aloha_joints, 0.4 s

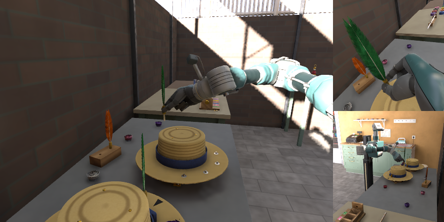R joints 116 73 -111 129 -142 79 -32, 560 -279 237, 72 27 -64, 37 -93 2, 0, tips 15 37 124, 16 55 125, 6 45 63, -10 42 56, -22 42 51. Torso joints 610. Base. Camera 332 388 433, 30 -91 -28, -95 -32 0
[2.020, 1.274, -1.936, 2.252, -2.479, 1.372, -0.563, 0.00, 0.015, 0.037, 0.124, 0.016, 0.055, 0.125, 0.006, 0.045, 0.063, -0.010, 0.042, 0.056, -0.022, 0.042, 0.051, 0.610, 0.000, 0.000, 0.000]

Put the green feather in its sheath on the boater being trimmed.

[2.108, 1.720, -1.872, 2.325, -2.298, 1.107, -1.056, 0.00, 0.017, 0.051, 0.118, 0.019, 0.040, 0.118, 0.006, 0.045, 0.063, -0.010, 0.042, 0.057, -0.022, 0.042, 0.051, 0.607, 0.000, 0.000, 0.000]
